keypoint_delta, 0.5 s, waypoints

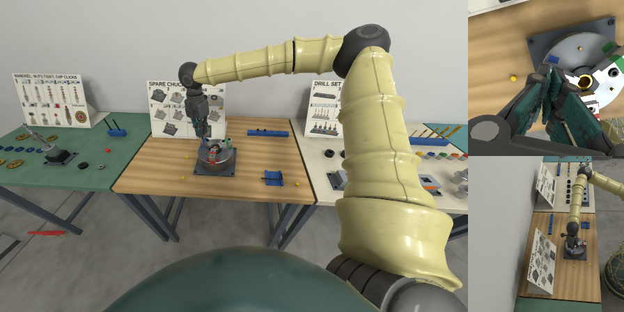R -146 416 573, 0 100 1, 83 0 -55, 3. Base. Head -15 45. Camera 1426, 0 71 71, 100 0 0

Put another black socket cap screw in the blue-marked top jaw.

R500511499504499497496499502 B500500500 E501500
